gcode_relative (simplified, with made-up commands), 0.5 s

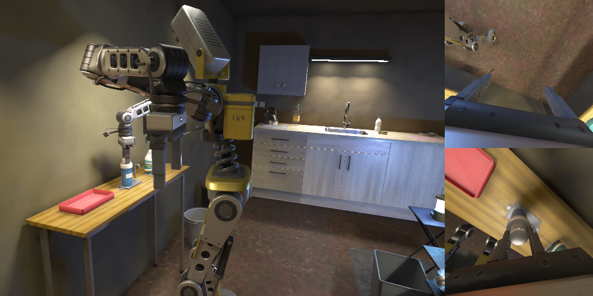R 478 -192 138, 0 0 -100, 62 -79 0, 33. L 58 571 343, 0 0 -100, 0 100 0, 110. Base. Camera -85 1093 517, 7 -97 -22, -100 -8 4

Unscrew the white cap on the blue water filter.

T1 G91 G1 X-0.2 Y0.0 Z-2.9 A0.1 B-0.2 C-19.6 S47.2
